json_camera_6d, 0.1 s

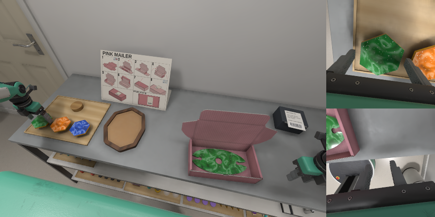R 474 244 547, 0 65 76, 99 10 -8, 40. L -662 55 841, -1 65 76, 98 16 -13, 107. Base. Head 12 49. Camera 1524, 0 -65 -76
{"right": {"position": [0.474, 0.244, 0.547], "rotation": [0.129, -0.756, 0.642, 0.992, 0.099, -0.083], "gripper": 0.040}, "left": {"position": [-0.662, 0.055, 0.841], "rotation": [0.204, -0.741, 0.640, 0.979, 0.159, -0.127], "gripper": 0.107}, "base": [0.000, 0.000, 0.000], "head": [0.211, 0.855]}

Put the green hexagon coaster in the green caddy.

{"right": {"position": [0.474, 0.245, 0.546], "rotation": [0.129, -0.756, 0.641, 0.992, 0.099, -0.083], "gripper": 0.040}, "left": {"position": [-0.662, 0.063, 0.849], "rotation": [0.204, -0.742, 0.639, 0.979, 0.160, -0.127], "gripper": 0.107}, "base": [0.000, 0.000, 0.000], "head": [0.211, 0.855]}
